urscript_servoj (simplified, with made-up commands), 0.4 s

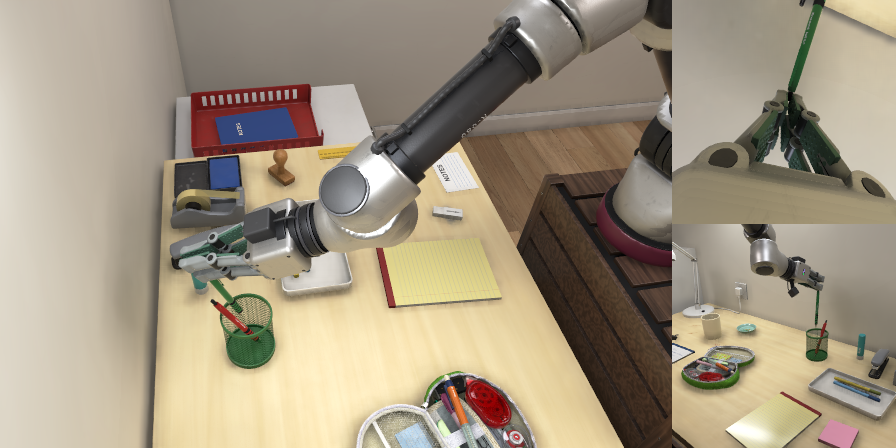R joints -15 36 92 73 -26 -70, 1025 2 268, 87 -19 -45, 13 98 -18, 4. Camera 954 491 833, -15 -68 -72, -98 18 3
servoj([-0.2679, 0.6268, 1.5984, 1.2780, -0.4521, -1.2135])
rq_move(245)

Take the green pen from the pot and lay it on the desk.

servoj([-0.2238, 0.5310, 1.7109, 1.0793, -0.1955, -1.0239])
rq_move(254)
